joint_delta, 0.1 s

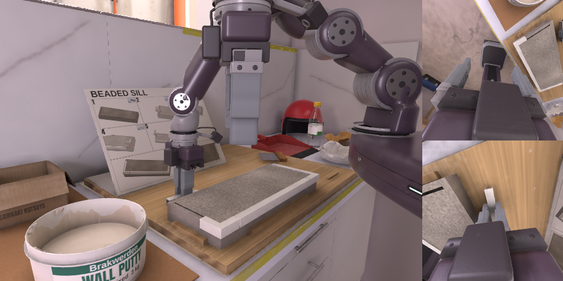R joints 2 52 -1 98 0 30 -43, 505 -206 42, 1 0 -100, 65 -76 1, 15. L joints -17 21 -11 115 0 55 17, 405 83 257, 0 0 -100, 0 -100 0, 94. Torso joints 737. Base. Camera 440 421 312, 0 -98 -22, -100 0 1

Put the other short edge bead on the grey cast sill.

R499497499501499503507485 L500500500499500500500500 B500500500
